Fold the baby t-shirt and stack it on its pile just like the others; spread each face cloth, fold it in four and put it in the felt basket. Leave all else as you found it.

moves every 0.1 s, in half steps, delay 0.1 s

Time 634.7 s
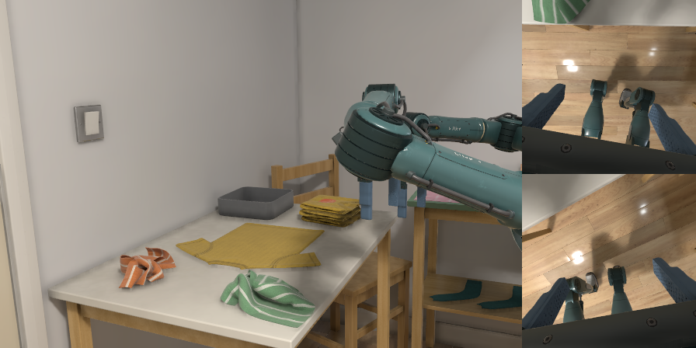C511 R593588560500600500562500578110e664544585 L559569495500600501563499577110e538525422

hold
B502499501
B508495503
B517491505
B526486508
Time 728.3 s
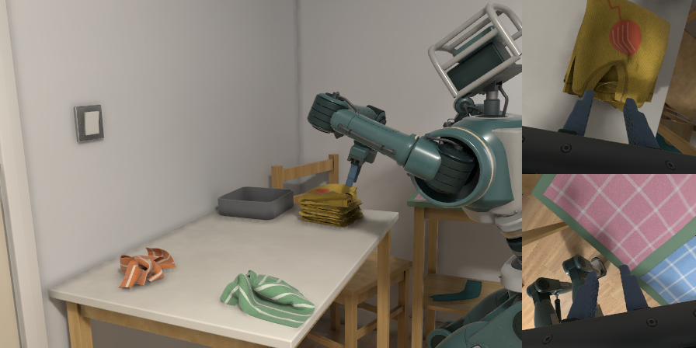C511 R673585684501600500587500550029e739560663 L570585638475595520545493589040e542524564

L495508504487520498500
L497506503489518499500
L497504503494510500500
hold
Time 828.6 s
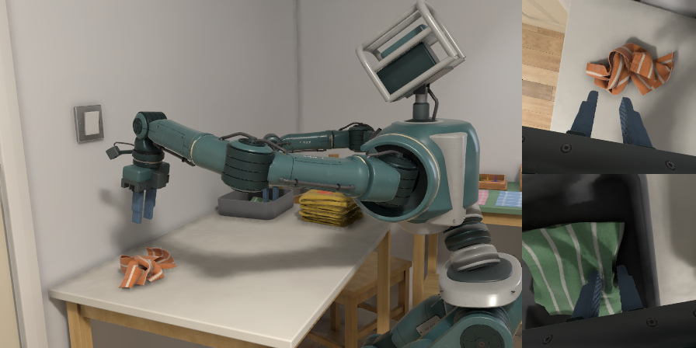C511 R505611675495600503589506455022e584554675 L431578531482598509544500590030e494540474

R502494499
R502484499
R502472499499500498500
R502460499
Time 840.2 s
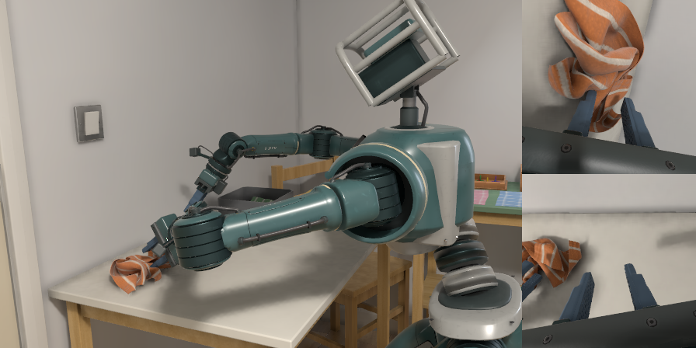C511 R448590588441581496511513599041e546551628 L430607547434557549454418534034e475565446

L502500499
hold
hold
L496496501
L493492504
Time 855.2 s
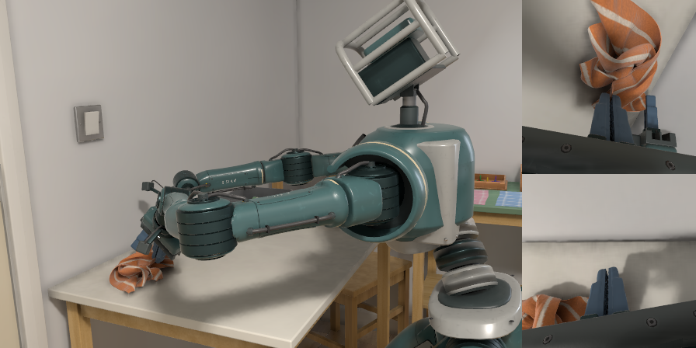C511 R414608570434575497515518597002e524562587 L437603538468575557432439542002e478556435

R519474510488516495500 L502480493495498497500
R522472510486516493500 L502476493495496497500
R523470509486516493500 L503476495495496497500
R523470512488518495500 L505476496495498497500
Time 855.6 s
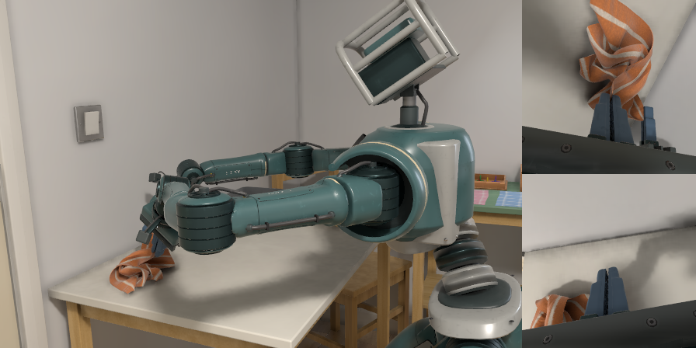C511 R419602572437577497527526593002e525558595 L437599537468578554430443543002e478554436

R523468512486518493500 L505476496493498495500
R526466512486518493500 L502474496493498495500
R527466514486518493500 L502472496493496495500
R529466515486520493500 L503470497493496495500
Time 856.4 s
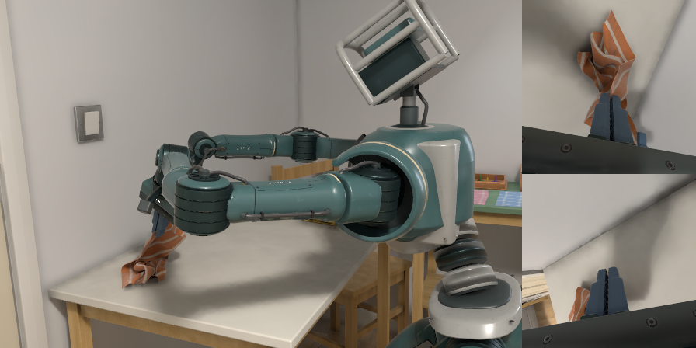C511 R431586578444583498557540572002e531549609 L439586535471585544425451545002e477547439

R531460515488528495500 L506462500493496498500
R533460517488528495500 L508460504493496498500
R533456517488528495500 L510460505494496500500
R534456518488528495500 L510460505494496500500e499470517
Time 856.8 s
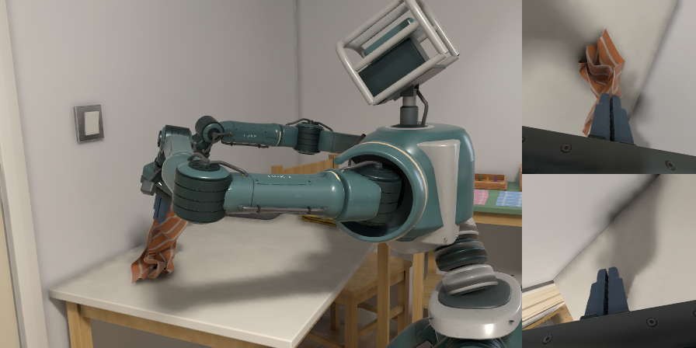C511 R437579581447585501570543557002e534545612 L440578536471587539423454545002e476544442

R534456518488528495500 L509458508495494497500
R535458517488528495500 L511456509495494497500
R534458518488530495500 L512458511493496498500
R535456520486530496500e519470516 L510456512493496498500
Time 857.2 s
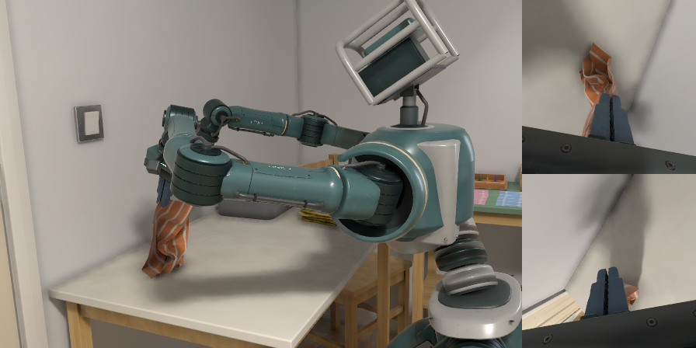C511 R445569585450587504581545536002e537540616 L443569537471589535421457544002e476538446

R536458522486528496500 L512458514493496498500
R536462522488528495500 L510460515495496497500
R535464523488528495500 L509464516495496497500
R533464524488526495500 L509466516493496498500
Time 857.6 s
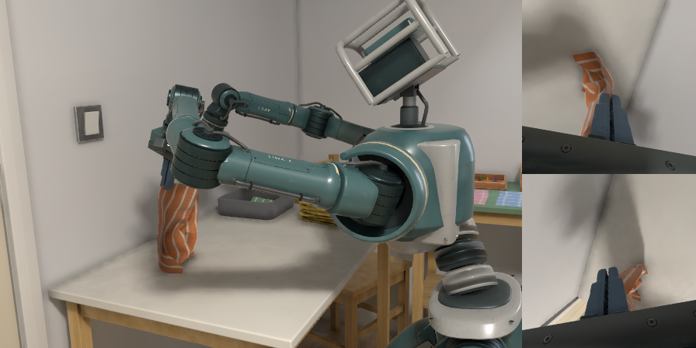C511 R454559590455589506589545511002e542533620 L445559541472591529419461543002e475531454

R535466526490526495500 L510466518494496500500
R535468526492524496500 L511468519497496500500
R536472527493522498500 L510472521497496500500
R536474530495520497500 L511474525
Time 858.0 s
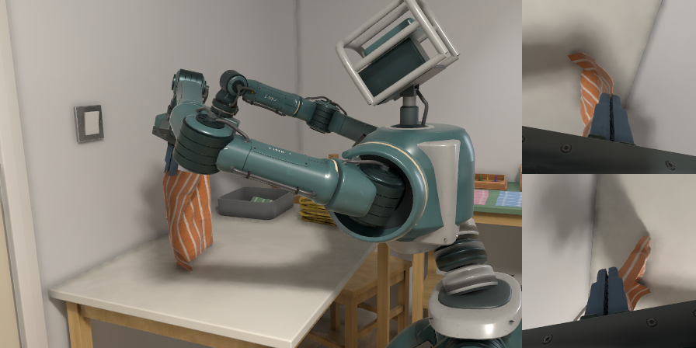C511 R460553595458590507590543493002e546531623 L447553544471592525418463542002e476528459

R536474530496518498500 L512474529498498501500
R534476528496518498500 L513474531497498503500
R534476531496518498500 L514476532
R533478533496518498500 L514478535498498501500
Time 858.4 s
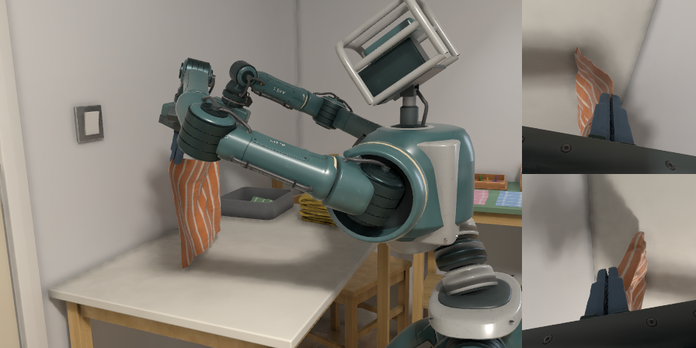C511 R468548601460591510589541479002e551528627 L450548551470593523417463542002e477523466

R533480530496518498500 L514480535
R533482530496516498500 L515480537498498501500
R531482531496514498500 L514482535497498500500
R529484531496514498500 L513484534497498500500
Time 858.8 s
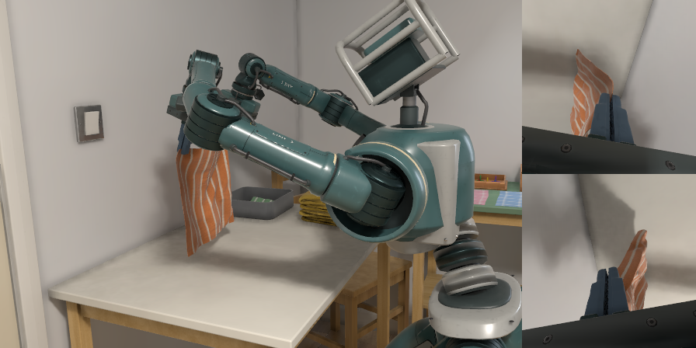C511 R475543608462592512586539467002e556527630 L453543558469593522417462541002e479520475

R527486529497514497500 L511486532
R525488523499514498500 L512488529
R516492516 L508492519
L502496506498498501500
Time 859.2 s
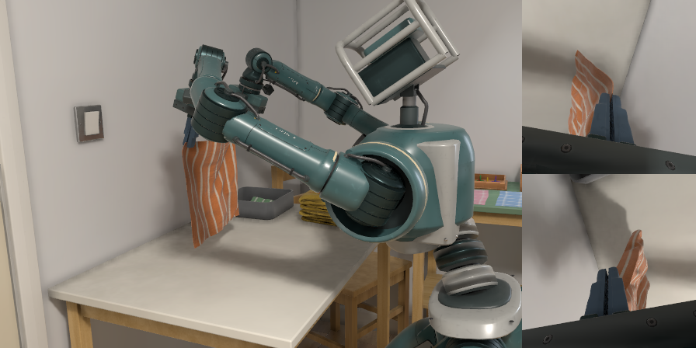C511 R481540614464592514582538458002e561526633 L456540565469593520417463541002e481517484

R500500500499500498500
L500500500500500500500
L500502500
hold
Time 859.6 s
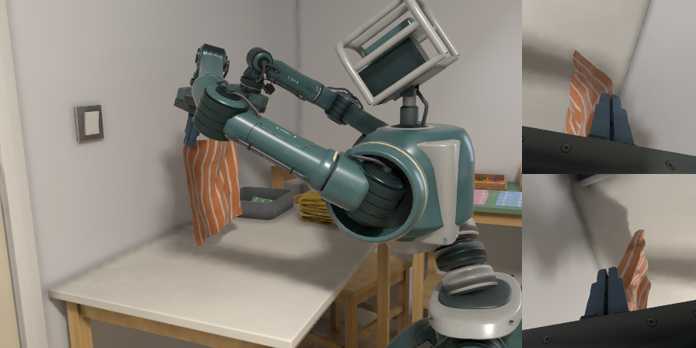C511 R481540614465593514583537458002e561526633 L456540565468593520417463541002e482517484

hold
hold
hold
hold
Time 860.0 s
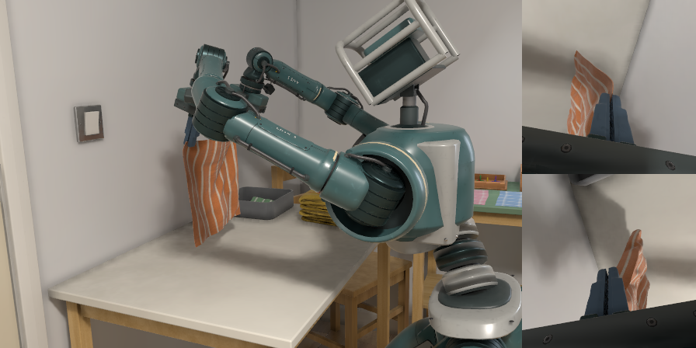C511 R481540614465593514583537458002e561526633 L456540565468593520417463541002e481517484

hold
hold
hold
hold
R497500503 L497500500
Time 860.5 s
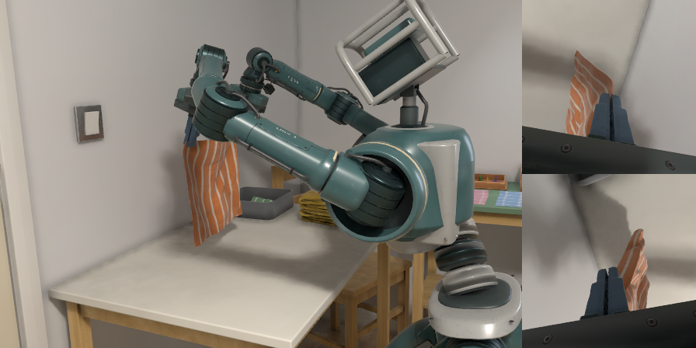C511 R481540614465593514583537458002e561526633 L456540565468593520417463541002e481517484

R483504511501500502500 L482502507
R470508520 L466508513500500503500
R464512522503500500500 L459512514
R466512521504502502500 L463514513498500504500
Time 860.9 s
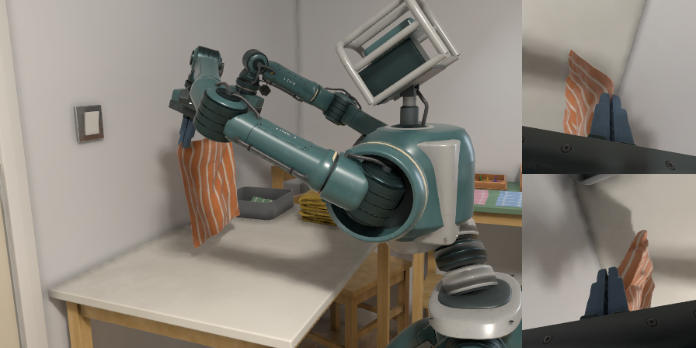C511 R477541617465592514582538458002e560526632 L451541567467592520417462541002e482518486

R471514519504502502500 L471516509
R479516518504500502500 L475516508498500504500
R485520513 L481518505
R492522506503500503500 L493522504500500503500
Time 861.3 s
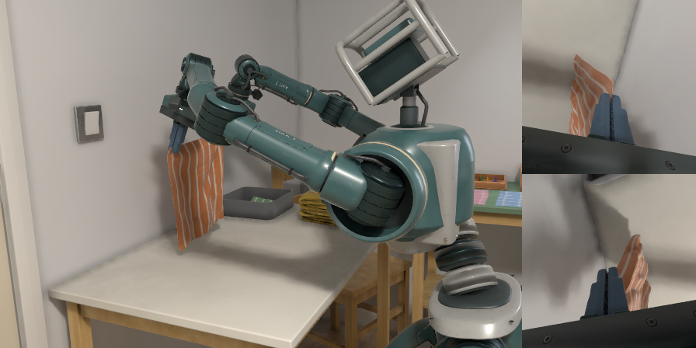C511 R471545621464592517582540459002e556527631 L445545569465592519418460541002e481520489

R502526499 L502528499
R510530494 L510532494
R518536493 L518534490
R524538491 L524536488
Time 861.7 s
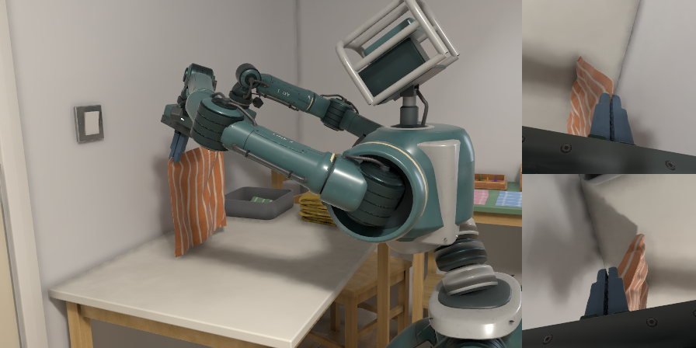C511 R473552620463591518581541459002e559531634 L446552568464591519418459541002e479523486

R528538487500500497500 L527540488499500498500e492506478
R530538485498500494500 L528540487497500497500
R533540483498500494500 L534540484498500494500
R537542482498500494500 L538540483498500494500
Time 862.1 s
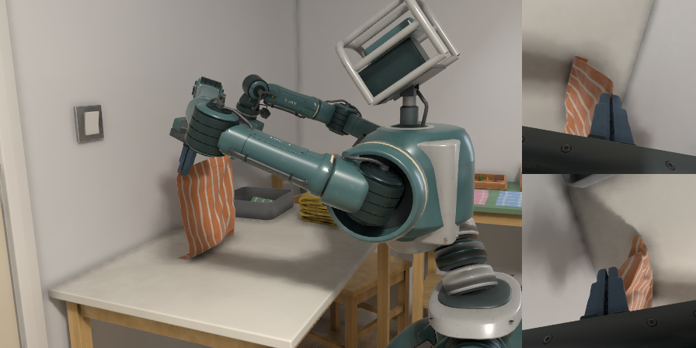C511 R478559618465592517582539459002e562534637 L452559565465592518418461542002e478524482

R540542479498500494500 L543540480498500494500
R544542478496500495500 L544542478498500494500
R547544476496500495500 L547544476498500494500
R549542477498500494500 L549542477496500495500
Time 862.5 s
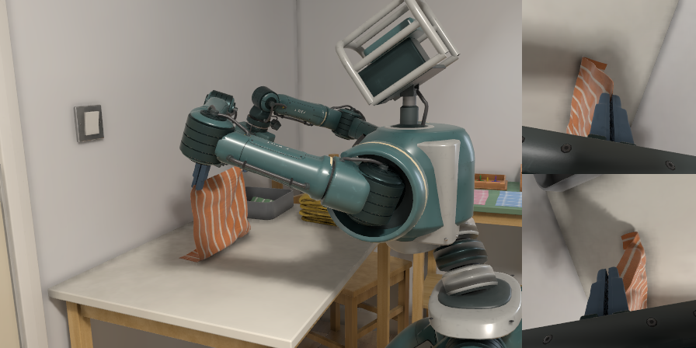C511 R487569613468593516584536458002e567538640 L461569561469593517417465542002e476527477

R549542477498500494500 L549542477496500495500
R547544476496500493500 L549542477496500493500
R546544477e521510509 L547542478496500493500
R544542478498500494500 L546542480498500494500
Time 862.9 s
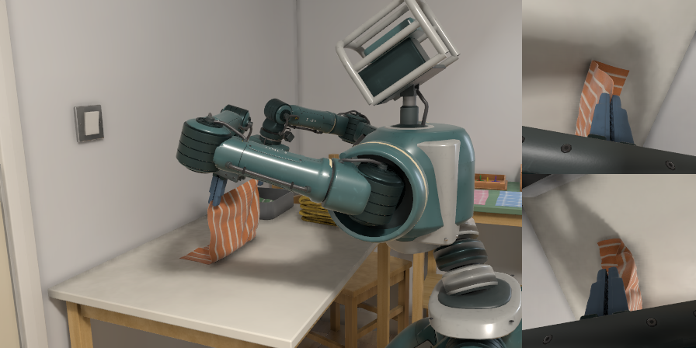C511 R497578608472595514585531458002e572543643 L471578556472595514415469543002e474530473

R543540480495500494500 L543542480498500494500
R543542480496502493500 L543542480496500493500
R542542478498500494500 L541542481496500493500
R540542479498500494500 L541542481498500494500
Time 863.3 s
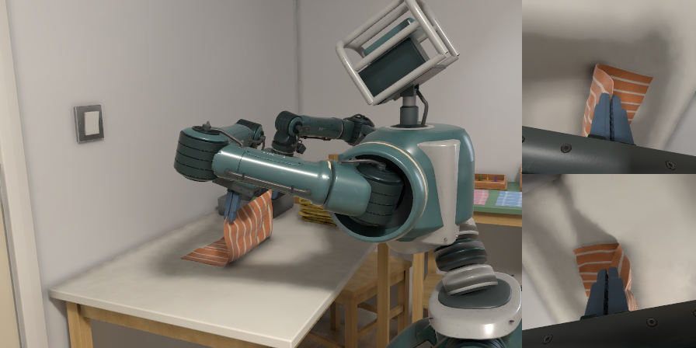C511 R507587603476596512586527457002e576545645 L481587551476596512414473544002e473533471

R541542481496500493500 L541540481498500494500e497510497
R539540481496500493500 L540540479498500494500e499508498
R539538481496500495500 L539538481498500494500
R537538482498500494500 L537538482498500494500
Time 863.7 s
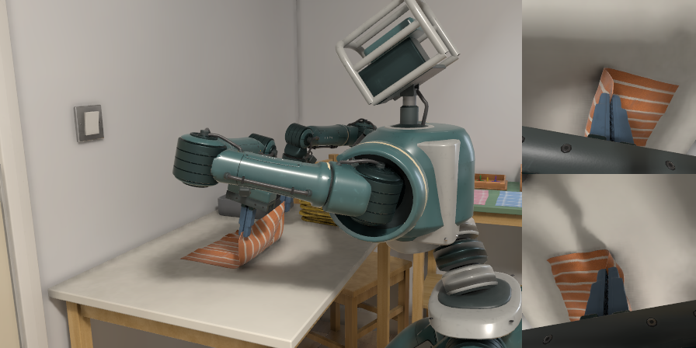C511 R515596599480597510587522456002e579549646 L489596547480597511413478544002e473536471

R535536483498500494500 L535536483498500494500
R533534483498500494500 L534534484498500494500
R531532484498500494500 L532532486498500494500
R530530485496500495500 L531528487496500495500
